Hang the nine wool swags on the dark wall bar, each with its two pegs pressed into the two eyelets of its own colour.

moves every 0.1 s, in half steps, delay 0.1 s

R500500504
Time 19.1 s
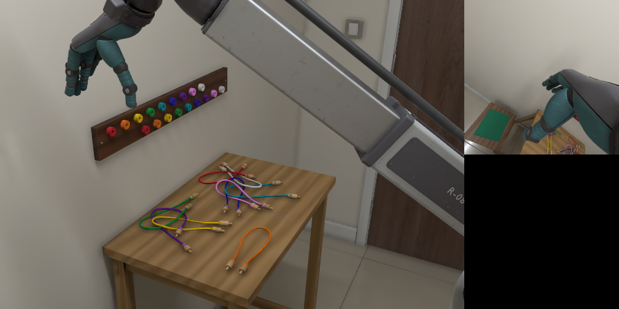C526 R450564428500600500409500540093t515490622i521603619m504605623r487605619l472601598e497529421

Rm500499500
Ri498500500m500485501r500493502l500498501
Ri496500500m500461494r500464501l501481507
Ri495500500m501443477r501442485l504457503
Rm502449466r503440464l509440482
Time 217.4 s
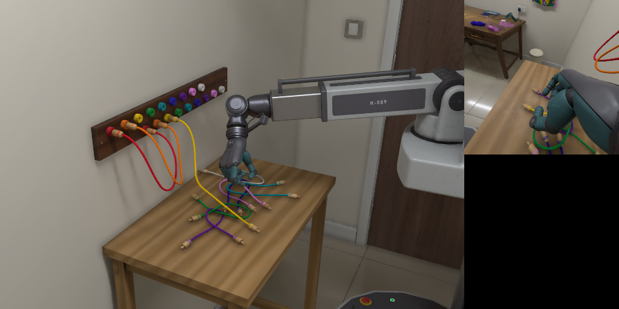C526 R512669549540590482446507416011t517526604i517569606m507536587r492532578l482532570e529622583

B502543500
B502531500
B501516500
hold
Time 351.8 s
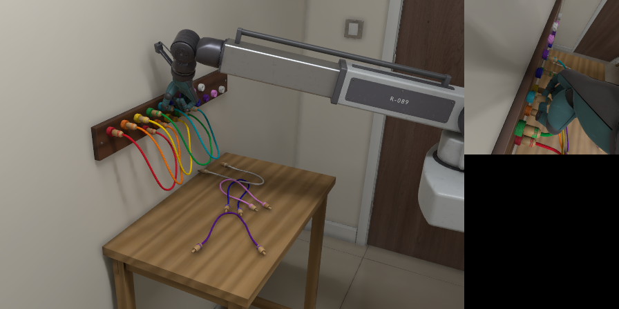C526 R454624577445583490549542577000t514538603i519560602m507532569r492529563l483531556e496578556

R474498511
R480500509
hold
hold
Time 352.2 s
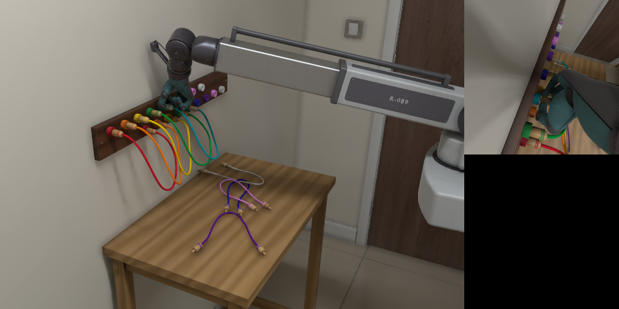C526 R452623579445583489549542577000t514538603i519560602m507532569r492529563l483531556e492577558

R489502505
hold
hold
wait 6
R502502499i507472476
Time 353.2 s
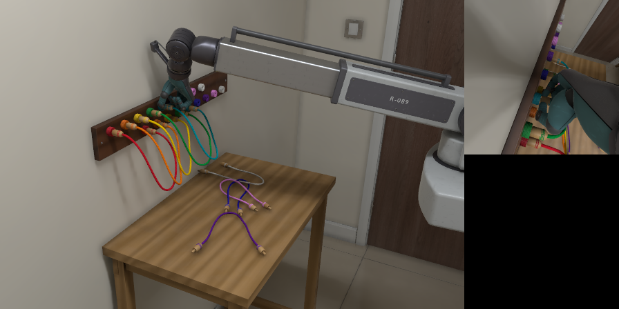C526 R452623579445583489549542577000t514538603i519560601m507532569r492529563l483531556e492577558

R515500493t508528476i507472477
R527500486
R535498484
R526498489t507527476i506473478
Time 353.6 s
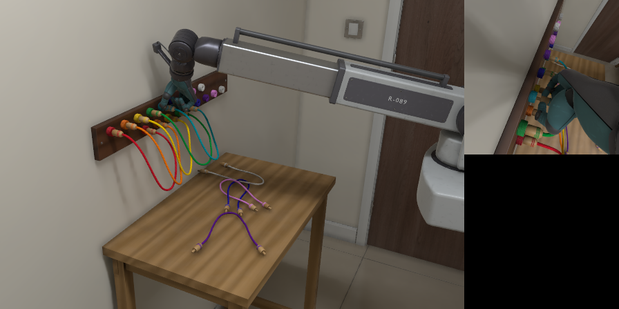C526 R455624577445583489548542577000t514538604i519560602m507532569r492529563l483531556e495577556

Rt508524480i506475482r500500499
Rt507521484i505478486m500499499r500499498l501500499
R500500504t505517488i503481489m500499498
Rt504513491i503484492m500499499
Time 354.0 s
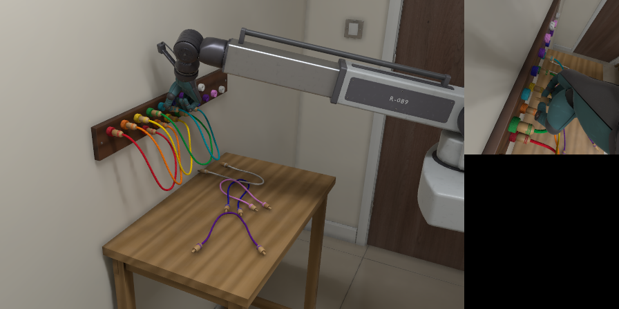C526 R457624576445583489548542577000t515537605i519560603m507532569r492528563l483531555e498577555

Rl500501501
Rm500501501r500501500
hold
hold
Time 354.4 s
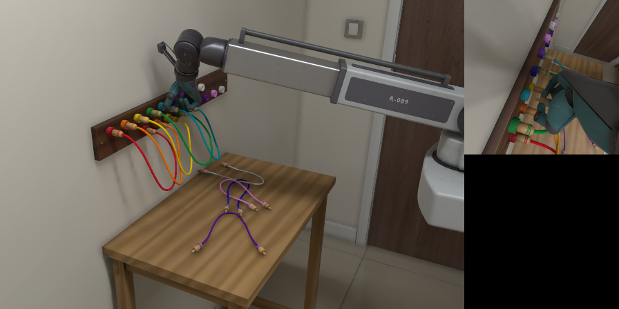C526 R457624576445583489548542577000t516535605i519559604m507532569r492529563l483531555e498577555

R504500500l501500501
R510500498
R513498494
R515498493
R510500498
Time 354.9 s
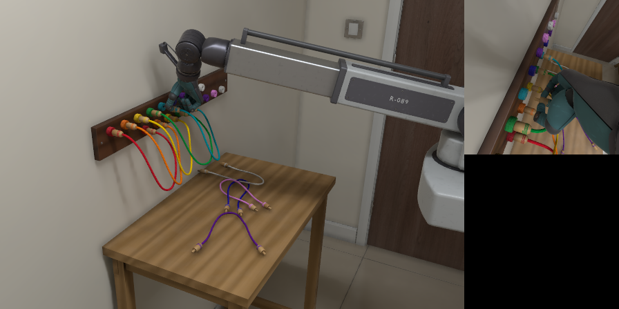C526 R459624575445583489548542577000t516535605i519559604m507532569r493529563l483531556e500577554

hold
hold
R501500502
R504498500
R520492491500496500500
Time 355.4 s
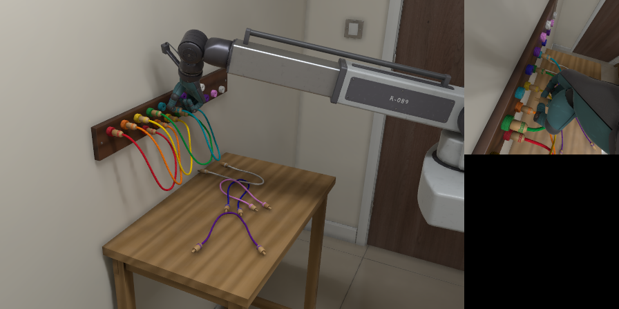C526 R460624574445583489548542577000t516535605i519559604m507532569r493529563l483531556e501577554

R540486482500490500500
R561488470502478499500
R576498464505464498500t504517489i503484490m500500501r499500500l501500501
R581514460507454497500t504520486i504482487
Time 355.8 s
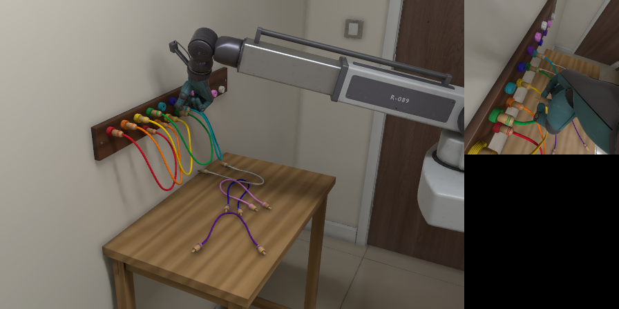C526 R468622570446583485542541581000t516535605i519559604m507532569r493529563l483531556e510576551

R578530459508448499500t505522483i505479484
R569542463508446499500t505525481i505478482
R562550468508444499500t506527478i506476479
R555556471509442500500t507529475i507475476
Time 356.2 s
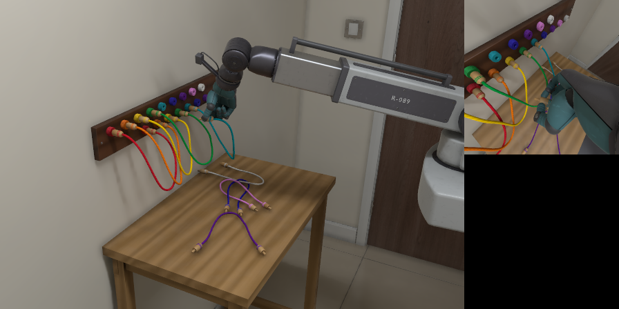C526 R484627561455585473511535593000t515535605i519558603m507532570r492529564l483531556e531582546

R549560474510442502500
R544562476508442503500i506475477
R540564478508442503500t506529476
R535566480509442505500
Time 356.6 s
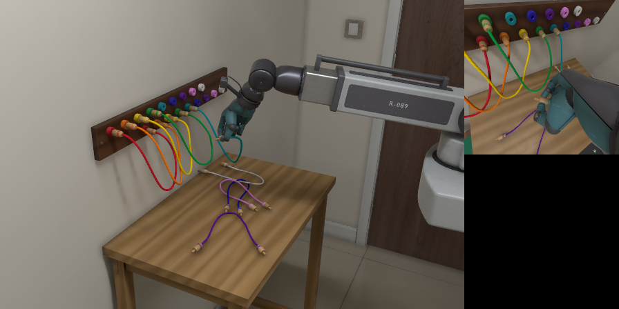C526 R495640554468587462471529591000t516536605i519558603m507532570r492529564l483531556e547594546

R530568480507442506500
R528572483505442502500
R526574484504440498500
R522576486502440504500
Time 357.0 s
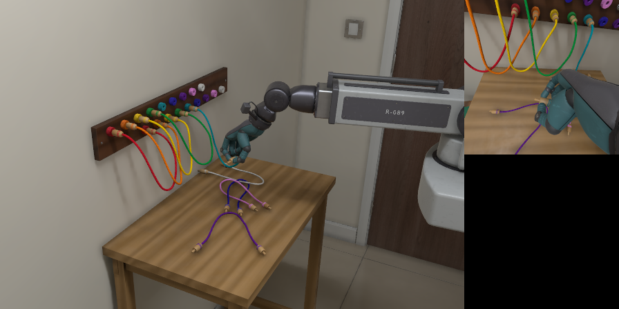C526 R502654549482588457435522572000t514536605i519558603m507532570r492529564l483531556e557606549

R518578487501442508500
R513584490503444512500
R507588492503446516500
R500590496502448514500
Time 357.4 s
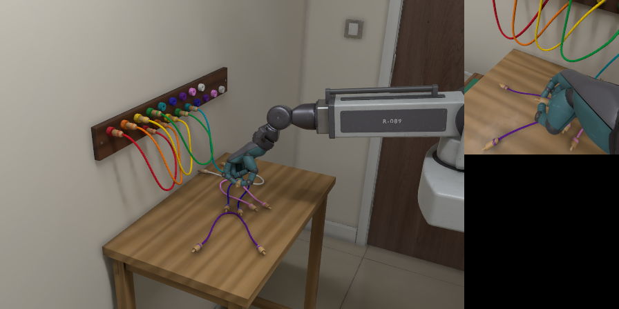C526 R507674545498589455408516535000t514536605i519558603m507532570r492529564l483531556e560625557

R493586499500452511500
R483578506501458506500
R476568511500466504500
R474552511499476503500
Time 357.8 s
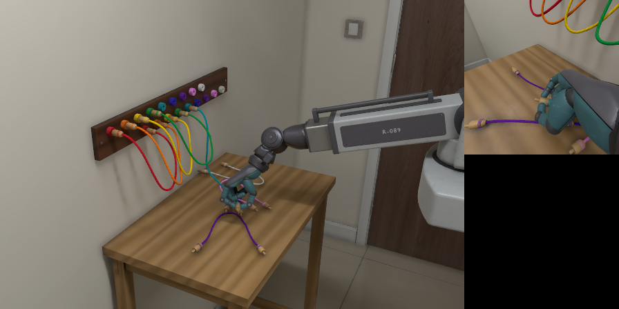C526 R505691545506590456400508503000t514536605i519558603m507532570r492529564l483531556e552640564

R477536512499488503500
R487518510501496502500
R494506505t507526479i506477481m500500499r500500499
Rt506522483i504480485m500499498r500499497l500500499
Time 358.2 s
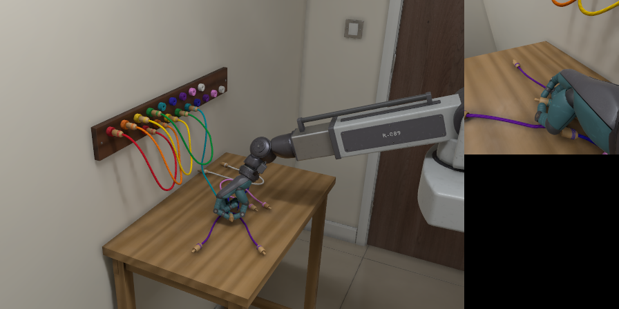C526 R502697547508590456400507495000t514536605i519558603m507532570r492529564l483531556e548645567

Rt505518487i503483489l500500498
Rt504515490i503485491l500500499
R501498502t504510494i502491494m500500504r500500502l500500502
R501496502499498498500t502497500i499506500m500502512r500501506l501499506
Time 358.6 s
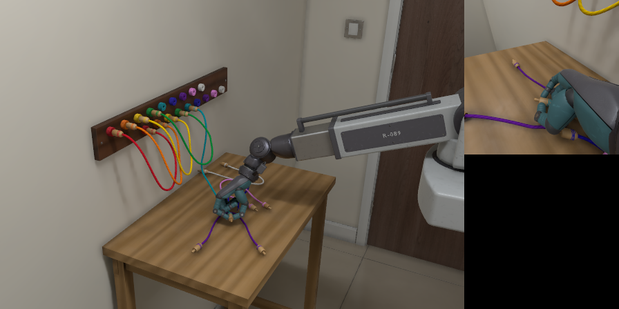C526 R501697547508590457400506495000t515536605i519558604m507531568r492528562l482531555e548645567

R499496503t501485501i497517502m500503512r499502512l500500510
R499496503t498483501i495519501m500502509l500502513
R499490503t500486501m499503509
R501480502t501500498i500497500r500501503
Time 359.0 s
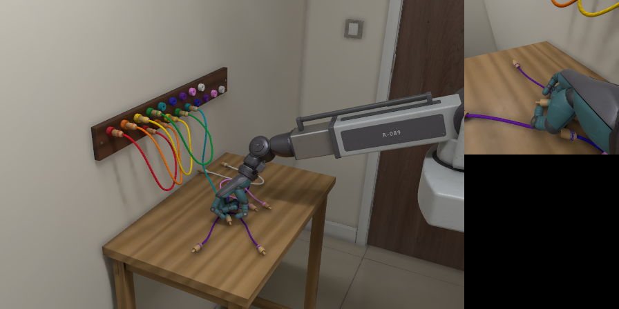C526 R501697547509590456400507494014t516524606i517573605m507534580r492530573l482531564e548644567

R501458502t502506497r500501503
R499436503m500501501
R499414503i500497500l500500502
R498404501
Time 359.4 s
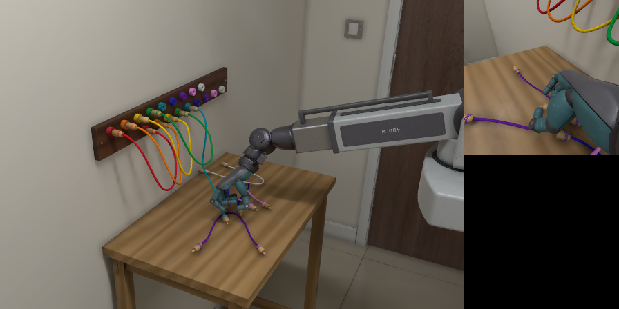C526 R502688547509590457400507494014t517525604i517571605m506536587r492531577l482532569e548637567

R498432501500500500500t500501500
hold
R499498503
hold
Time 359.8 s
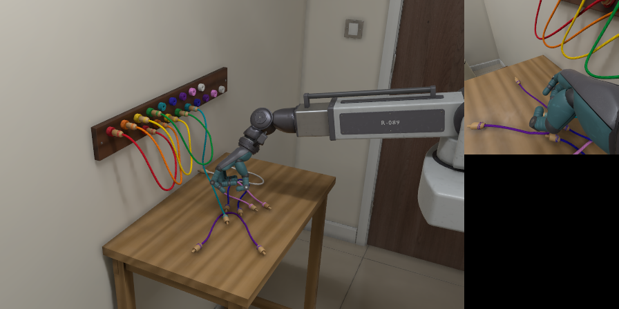C526 R501675547509590457400507494011t517526604i517570605m506536586r492531578l482532570e548626567

hold
R522504505
R544512511498496501500
R562522525496490500500
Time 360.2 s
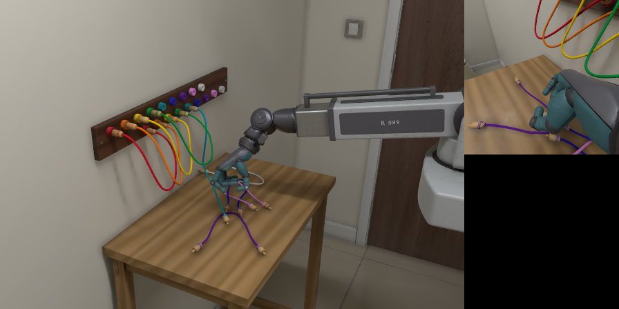C526 R503675548509590457400507494011t517526604i517570605m506536586r492531578l482532570e550626567

R565534543492482497500
R552544562488476497500
R527550575488472497500
R499550577489474496500
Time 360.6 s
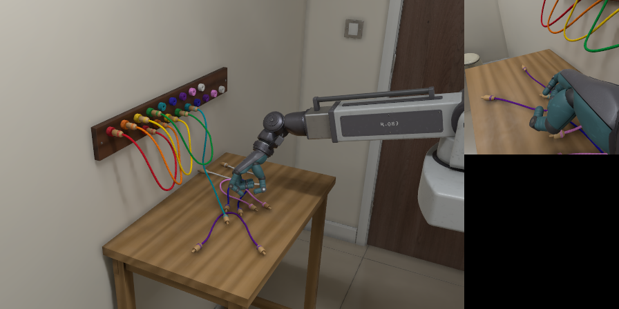C526 R516682556514587453402507483011t517526604i517570605m506536586r492531578l482532570e558633577

R483548569492478497500
R473544552495484498500
R474538536497490497500
R484522518
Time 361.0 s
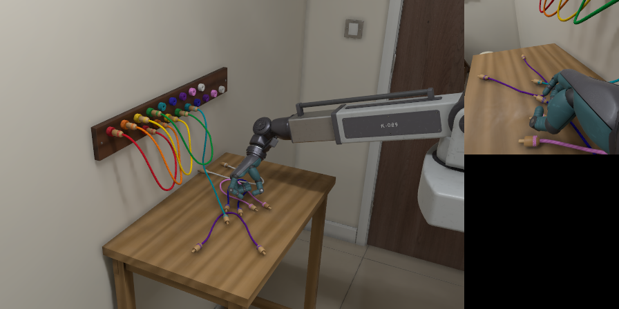C526 R514692569523584451406507467011t517526604i517570605m506536586r492531578l482532570e549643594

R494508507500500500500
hold
hold
hold
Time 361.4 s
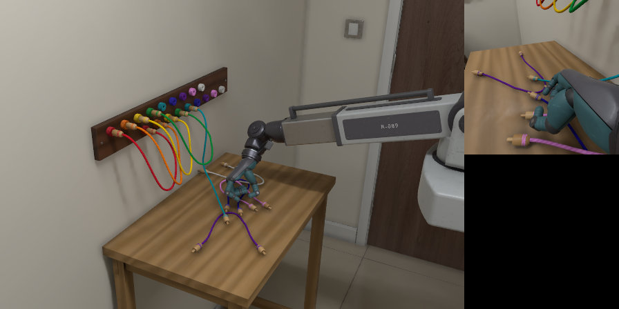C526 R512695571525583451406507465011t517526604i517570605m506536586r492531578l482532570e546646597

hold
hold
R498500501
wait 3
R504498480504500500500
R509496457508502499500t500503499i501496498m500500499r500500499l501500499
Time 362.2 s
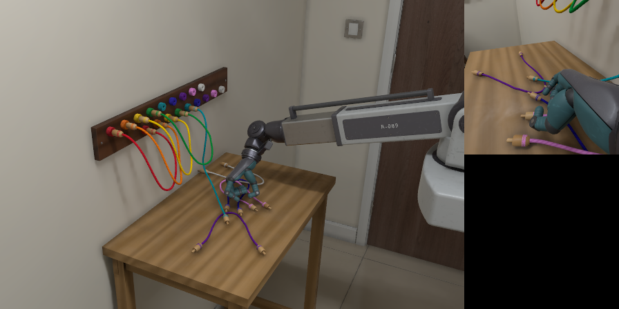C526 R512694571524584451406507465011t517526604i517570605m506536586r492531578l482532570e546646597

R512496433514502498500t500501500i500499500m500501500r499500500l501500500
R508498420521504497500t500502500i500497499m500501500r500500499
R494500408524504496500t501507498i501492497m500499497r500499496l501500498
R476502412523504497500t500501500i500499500m500500501r500500499l500501501
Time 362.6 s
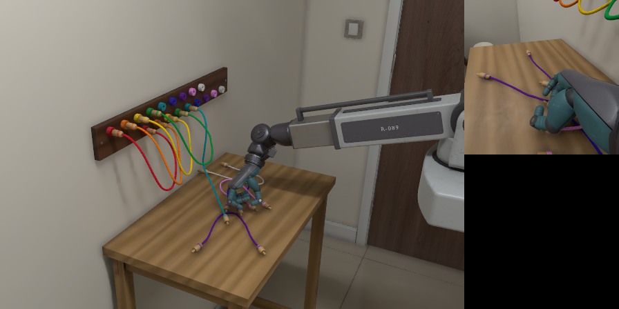C526 R514694557525589461406513469008t517528603i518567604m506536586r491531578l482532570e549642582

R450506457514502498500t500498501r500500501
R434510503i499504502
R430512529t500498501
R440512531
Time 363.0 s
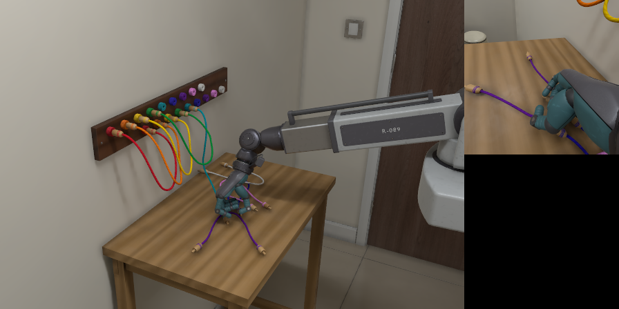C526 R503696550527591469406517471008t517528604i518567605m506536587r491531578l481533570e541640569

R465518520
R488526508
R501530502
R501528502t500502500i500499500
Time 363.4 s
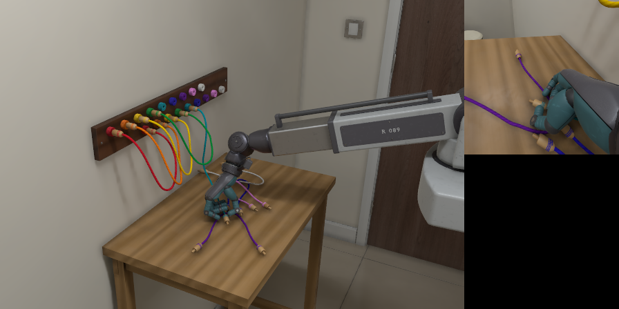C526 R497701553526591468406517471008t518528604i518567605m506536587r491531578l481533571e532645573

R501518502t500505500i501495500
R501510502502500499500
R501510502i500497501
Rt500502500i500497501
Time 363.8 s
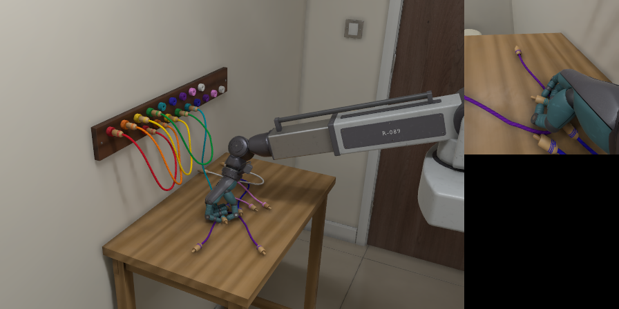C526 R497703553526591469406517471001t518532604i519561603m506536587r491531578l481533571e532647573

Rt500500499i500499501r500500499l501500500
R503508503t501506497i501494498m500499497r500499497l501499498
Rt501513493i502489494m500498496r500499496l502499496
Rt501515492i502487493m500498496r500499496
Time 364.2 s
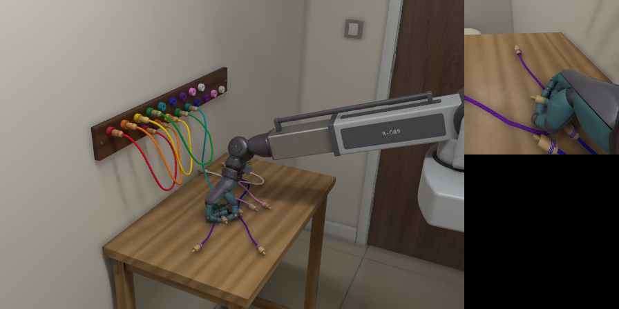C526 R497703553526591469406517471000t518533604i520559602m506536585r491531577l482532569e532647573

Rt501514493m500498496r500499496l502499496
Rm500498496r500499496l501499496
Rt501514492m500499496r500499496l501499496
R505502498t502518489i502484490m500499496r500499496l501500496
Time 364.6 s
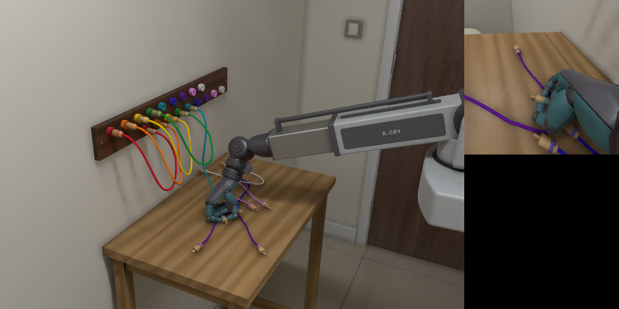C526 R497703553526591469406517472000t518535604i520559602m506533580r492529573l483531564e532647573

R524492489t503526481i504477482m501499496r500499496l501500497
R545480478t504528478i505475479m501499496r500499496l501500497
R564460467t504527479i506476480m500499496r500499496l500500497
R572444466500504500500t503523483i504479485m500499496r500500496l500500497
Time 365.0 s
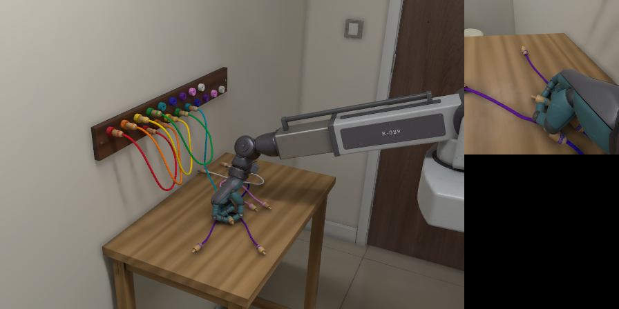C526 R503701550526591469406517471000t518535605i519558602m507532575r492528568l484530559e537645571

R557422477499518498500t503519487i504483489m500499496r500500496l500500497
R533408490498532496500t502519486m500500497r500500496
R508404503498544496500t503522483i504481486l500501499
R493410510498554495500t503525480i505479483m500501498r500501498
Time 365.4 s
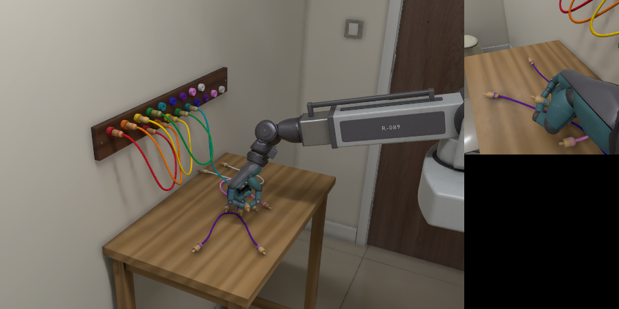C526 R513684545522591465403518487000t518535606i519558603m507531571r492528564l483530556e552632564

R482418514498558495500t504527477i506477480m500501499l501500501
R477426517498558496500t504529475i506476478
R472432521498558496500
R470438522497560497500
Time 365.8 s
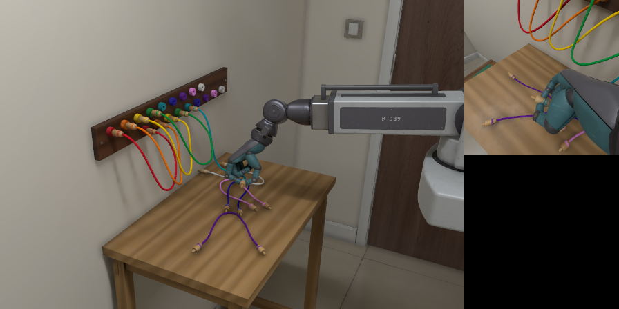C526 R509667548508590458406521527000t517535606i519557602m507532569r492529564l483531556e557617559

R466442522497560497500t505529474
R464444523497560497500
R462448523497560497500
R462450523495560498500
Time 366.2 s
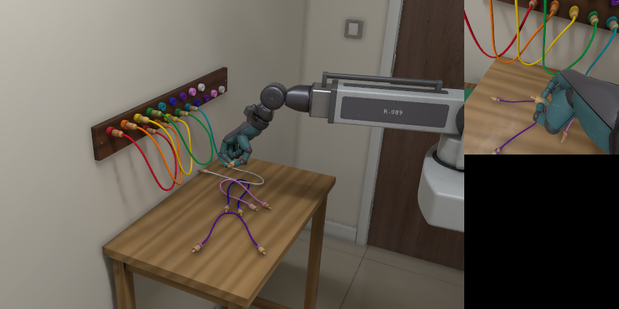C526 R502654552492589455427525563000t517535606i519557602m507532569r492529564l483531556e555606555

R459452525496562500500
R457454526496560500500
R455456527496560500500
R453456528496560500500
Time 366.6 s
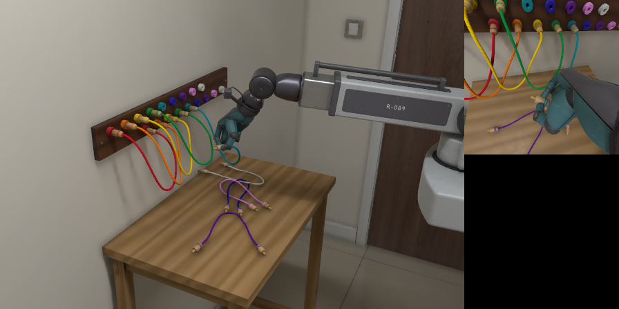C526 R493644557473588460460528587000t517535606i519557602m507532569r492529564l483531556e547598551

R449458527496560500500
R445458529496560500500
R441460531496558502500
R440460533496556502500
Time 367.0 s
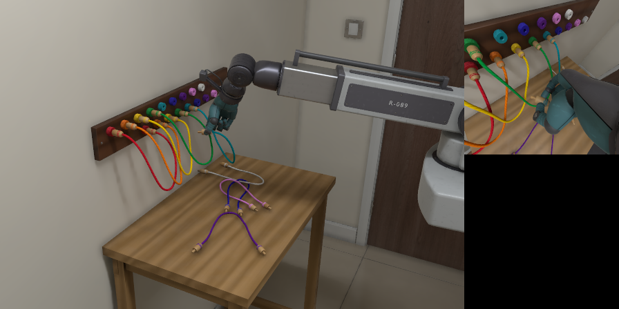C526 R482635563459587472501531595000t517535606i519557602m507532569r492529564l483531556e532590548

R439464536497554503500
R437468535497548503500
R442474532498540501500
R449480529498528501500
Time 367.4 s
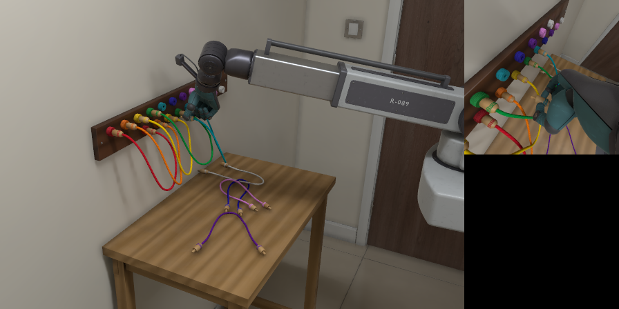C526 R467627571449585488537534586000t517535606i519557602m507532569r492529564l483531556e510581549

R460488524501516502500
R471494518
R485498511500500500500t505527475i506477481
Rt504524480i504480486m500500499r499500498l500500499
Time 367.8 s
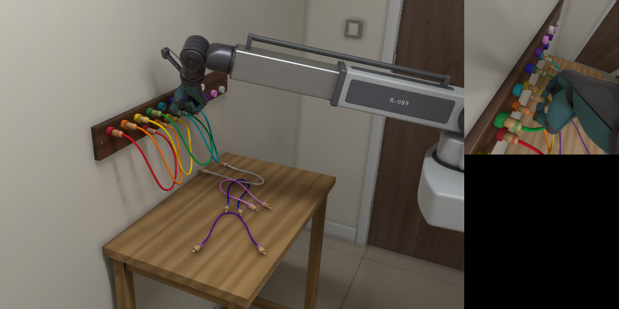C526 R461625574448585493543534584000t517535606i519557602m507532569r492529564l483531556e503580550

R501500502t503520484i503483489m500499498r500499497
Rt502516487i502487492m500499499
Rt502515488i502487493r500500499
Rm500501501l501500502
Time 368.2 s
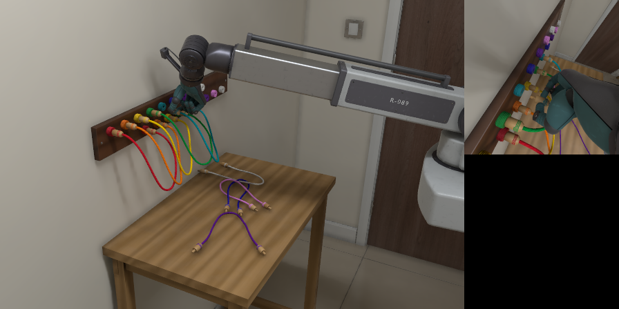C526 R461625574448585492543534584000t518535606i521558603m507531568r492528562l483531554e502580551

hold
hold
R489496509501510502500t502514489i502486490r499501500
R479492516499518503500
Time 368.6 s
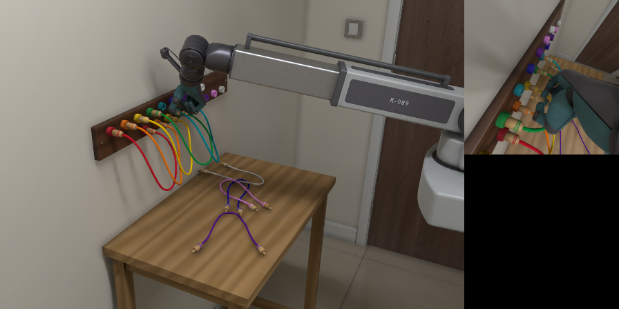C526 R460625574448585492543534584000t518535605i520559604m507532569r492528563l483531555e502580551

R481494515499514503500
R487496510500506500500
R491498509
R490500507
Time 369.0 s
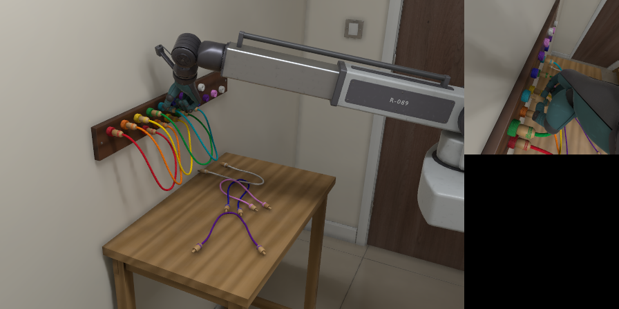C526 R457624577447585497550534580000t518535605i520558603m507532569r492529564l483531556e497579552

R492500506
R494500505t502516489i502485490m500500501
Rt503518487i503482487
Rt504521485i504480485
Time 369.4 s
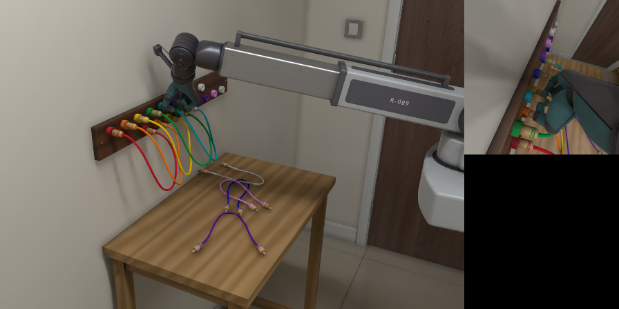C526 R456624577447585497550534580000t517535605i520558603m507532570r492529564l483531556e495579552

Rt504524482i504478482
Rt505526479i506477479
R496500506t506530474i507474475
R494502507t506531473i507474475
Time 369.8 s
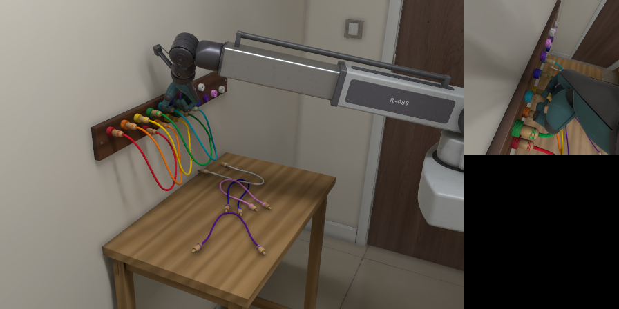C526 R456624577447585497550534580000t517535605i519558602m507532570r492529564l483531556e495579552

R491504510
R492502512i507474475
R494500511500500500500
R495498509
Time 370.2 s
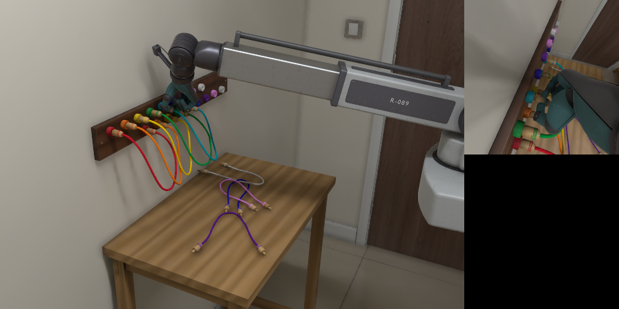C526 R455624578447585497550534580000t516536605i519558602m507532570r492529564l483531556e495579553

R492496506
R491498504
R491502504
R492502506
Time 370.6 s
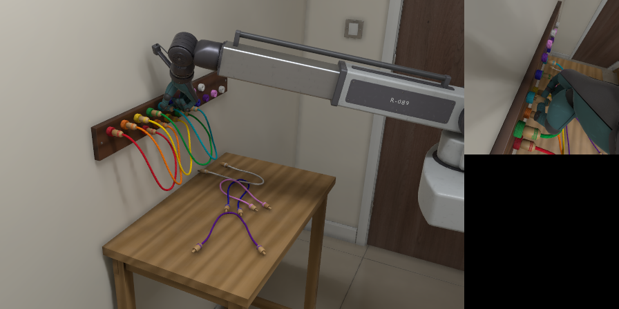C526 R455624578447585497550534580000t516536605i519558602m507532570r492529564l483531556e495579553

R491500509
hold
hold
hold
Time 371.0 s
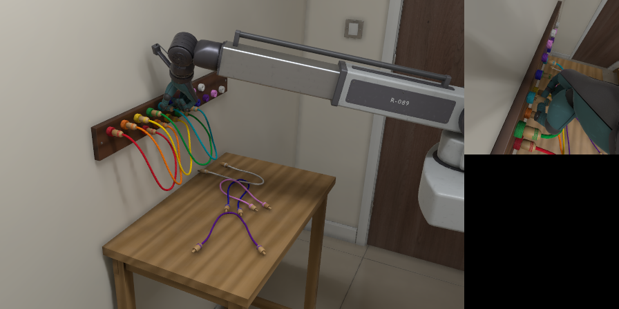C526 R455624578447585497550534580000t515536605i519558602m507532570r492529564l483531556e494579553

R485500511
R478500514
R476500515t507530472
R480502513
hold
